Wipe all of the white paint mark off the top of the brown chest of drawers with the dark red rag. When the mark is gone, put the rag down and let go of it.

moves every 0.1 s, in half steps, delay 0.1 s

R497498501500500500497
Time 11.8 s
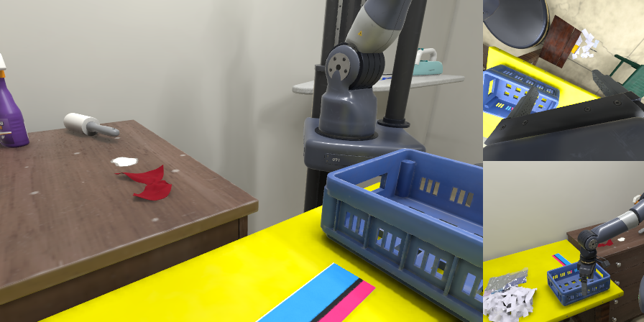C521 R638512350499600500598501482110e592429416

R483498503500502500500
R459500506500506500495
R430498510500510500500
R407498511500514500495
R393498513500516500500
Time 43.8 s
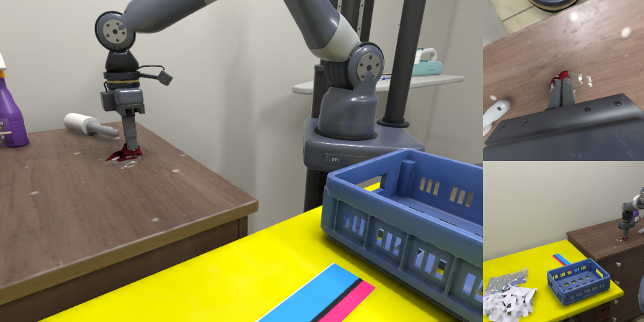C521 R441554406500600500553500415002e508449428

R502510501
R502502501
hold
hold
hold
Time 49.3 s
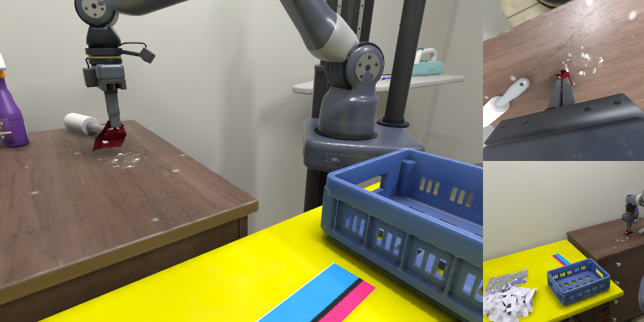C521 R431544411500600500553500415002e506451431

R502548496
R501544498
R501532498
R503518499
hold
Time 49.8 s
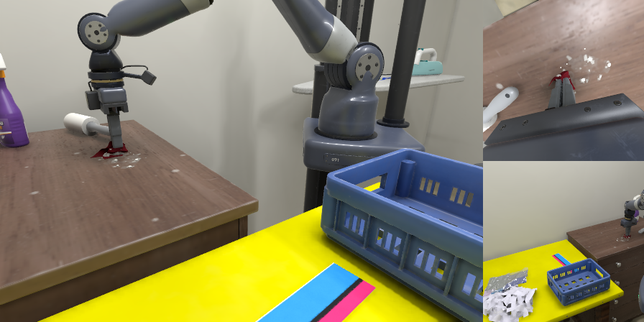C521 R432554410500600500553500415002e503454430

hold
hold
hold
hold
hold
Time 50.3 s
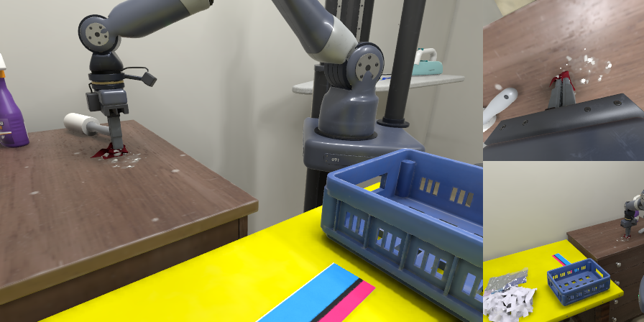C521 R432554410500600500553500415002e503454430

hold
R502494501
R502486501
R500476500
R500468500
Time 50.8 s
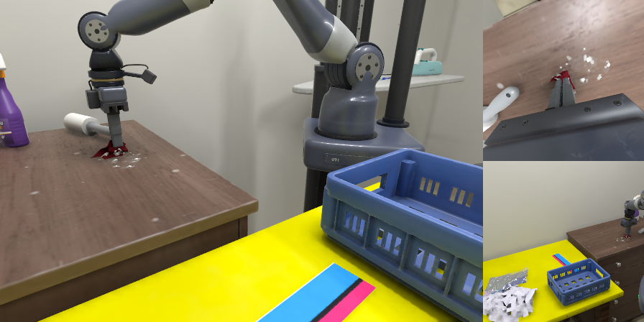C521 R432551410500600500553500415002e504453430

R501460498
R502454496
R504458484
R505468471
R505488462
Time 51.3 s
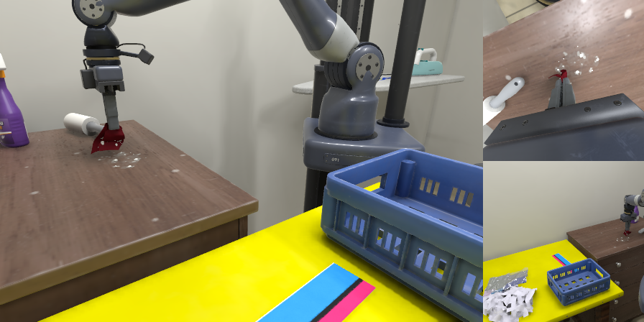C521 R432541407500600500553500415002e507450429

R505510460
R505530471
R503542486
R503544495497500501500
R503536499
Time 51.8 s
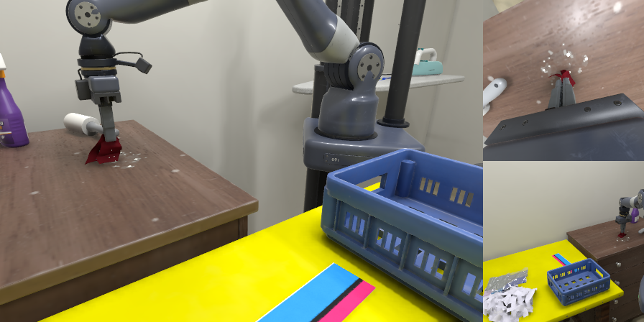C521 R433549400500600500553500415002e504454425

R502528501
R499520502
R502512501
R502504501
hold
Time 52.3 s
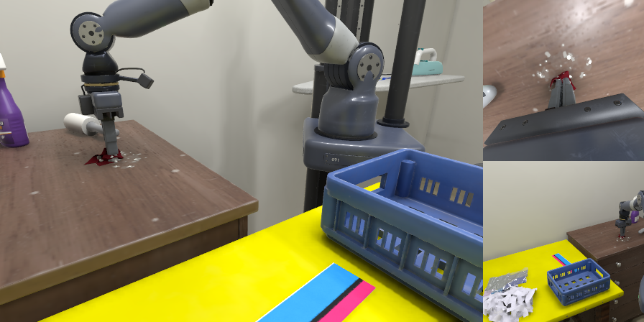C521 R433554400500600499553500415002e503456425

hold
hold
hold
hold
hold
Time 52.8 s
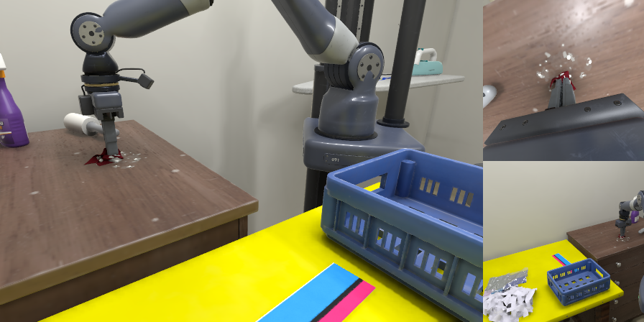C521 R433554400500600499553500415002e503456425

R502494501
R502490501
R502482501
R500476500
R500468500
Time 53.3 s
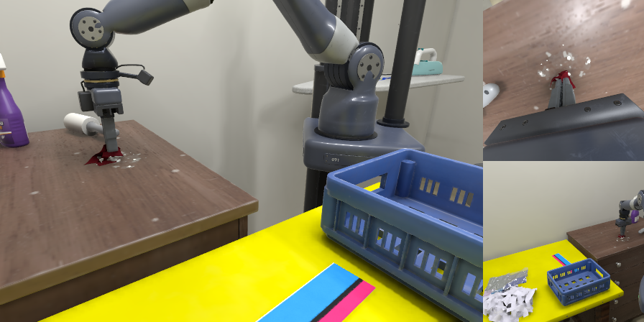C521 R432550400500600499553500415002e504454425

R501462503
R497462510
R492464516
R487474525
R484484532
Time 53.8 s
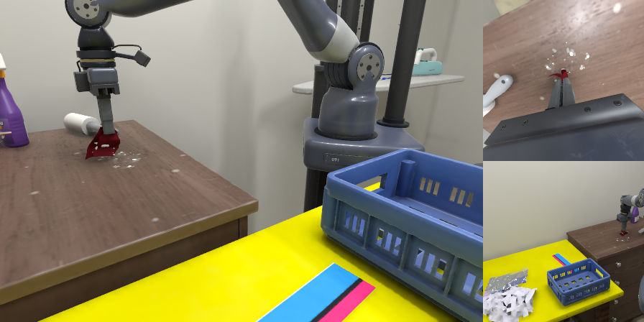C521 R431541404500600499553500415002e505452428

R484492532
R487496525
R491498518
R494500513
R496500507
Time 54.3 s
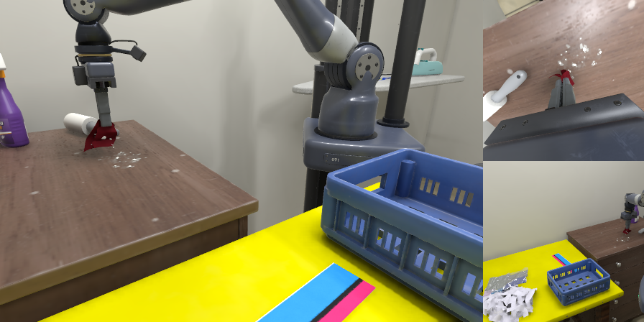C521 R427541410500600499553500415002e504453430

R500498504
hold
hold
hold
hold
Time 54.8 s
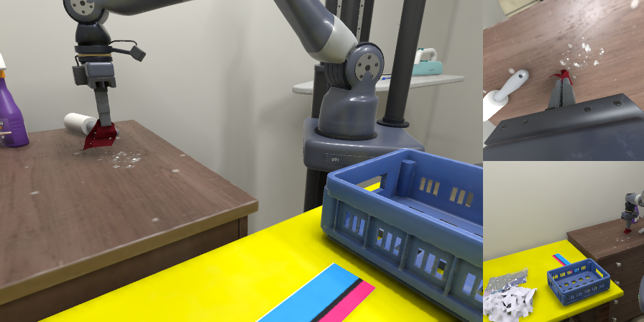C521 R427540410500600499553500415002e503453431

hold
hold
hold
hold
hold
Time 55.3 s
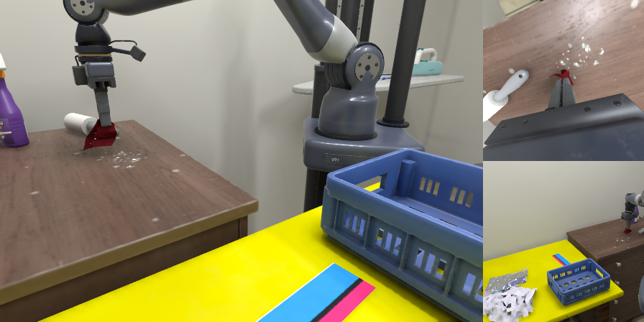C521 R427540410500600499553500415002e503453431

hold
hold
hold
hold
hold
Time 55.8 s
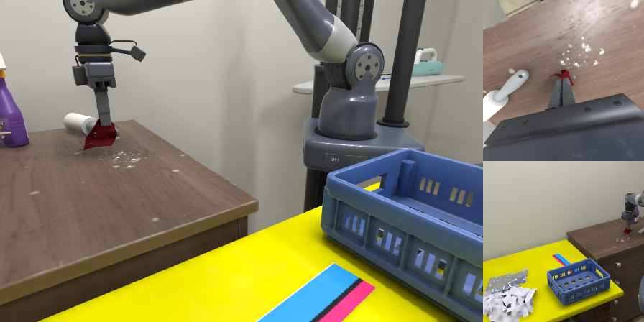C521 R427540410500600499553500415002e503453431

hold
hold
hold
hold
hold
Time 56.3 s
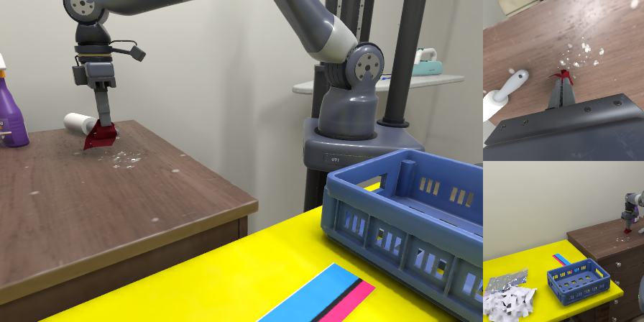C521 R427540410500600499553500415002e503453431

hold
hold
hold
hold
hold
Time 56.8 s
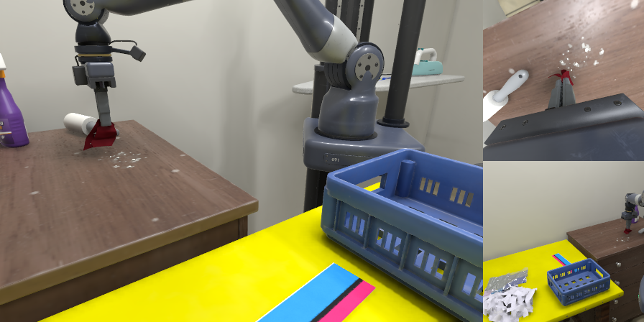C521 R427540410500600499553500415002e503453431

hold
hold
hold
hold
hold
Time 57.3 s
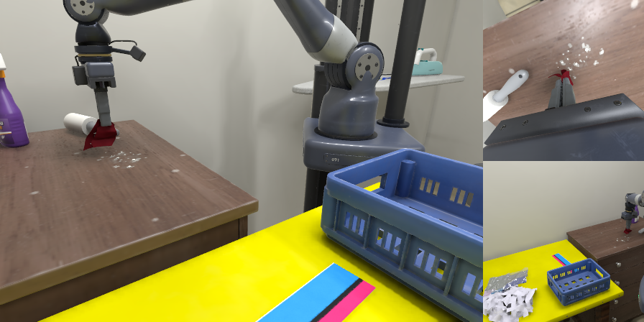C521 R427540410500600499553500415002e503453431

hold
hold
hold
hold
hold
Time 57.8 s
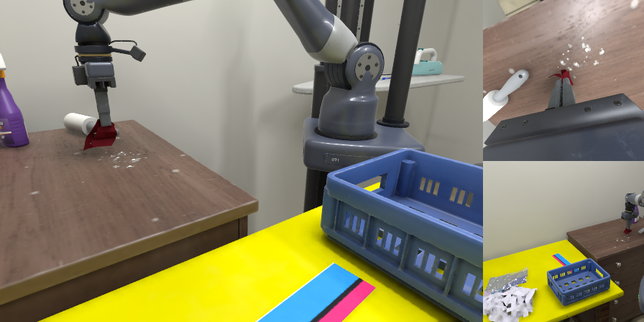C521 R427540410500600499553500415002e503453431

hold
hold
hold
hold
hold
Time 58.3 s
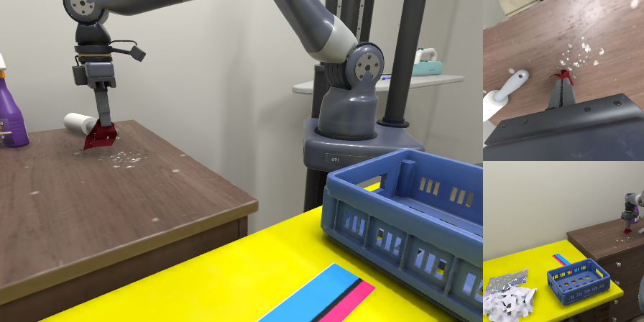C521 R427540410500600499553500415002e503453431

hold
R510500489
R520502479
R530502468
R534500463
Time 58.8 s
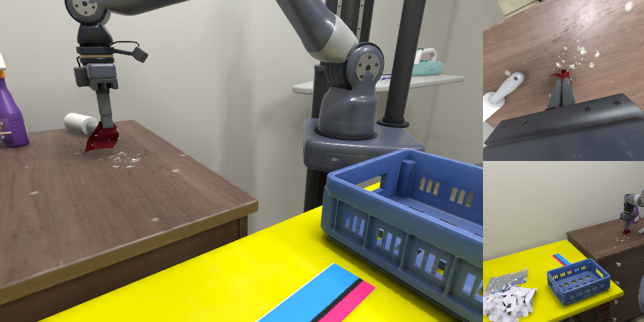C521 R430541406500600499553500415002e506451429

R539502459
R539504459
R539506459501500498500
R535512462
R529526470
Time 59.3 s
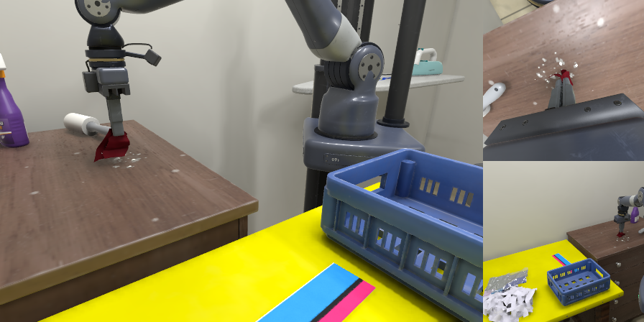C521 R440543395500600500553500415002e510448424

R518540482
R509544491
R504538497
R502528501
R501520503
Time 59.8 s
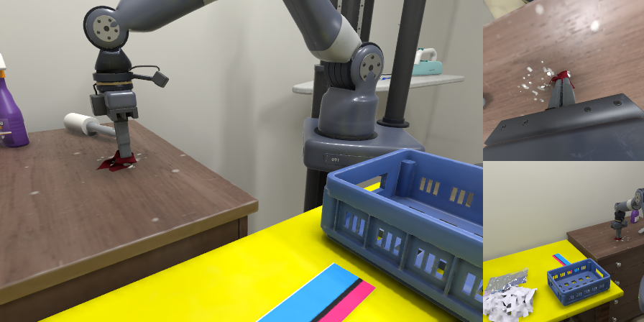C521 R443553393500600500553500415002e508451421

R501510503
hold
hold
hold
hold
